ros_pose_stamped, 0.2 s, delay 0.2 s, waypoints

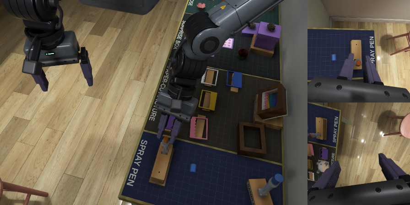R 459 41 303, 1 3 -100, 40 -91 -2, 94. L 449 288 147, 50 -9 -86, -18 -98 0, 26. Base. Camera 780 341 752, -57 -16 -81, -27 96 0
right_pose: {position: {x: 0.4592, y: 0.0412, z: 0.3031}, orientation: {x: -0.978, y: -0.206, z: -0.008, w: 0.012}}
right_gripper: {position: 0.0940}
left_pose: {position: {x: 0.4489, y: 0.2876, z: 0.1466}, orientation: {x: 0.961, y: -0.087, z: 0.261, w: 0.026}}
left_gripper: {position: 0.0259}
base: {forward: 0.0000, left: 0.0000, turn_left: 0.000}

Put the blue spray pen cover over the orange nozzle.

right_pose: {position: {x: 0.4594, y: 0.0411, z: 0.3030}, orientation: {x: -0.978, y: -0.206, z: -0.008, w: 0.012}}
left_pose: {position: {x: 0.4590, y: 0.3243, z: 0.1600}, orientation: {x: 0.986, y: -0.056, z: 0.151, w: 0.031}}
left_gripper: {position: 0.0339}
base: {forward: -0.0002, left: 0.0000, turn_left: 0.000}
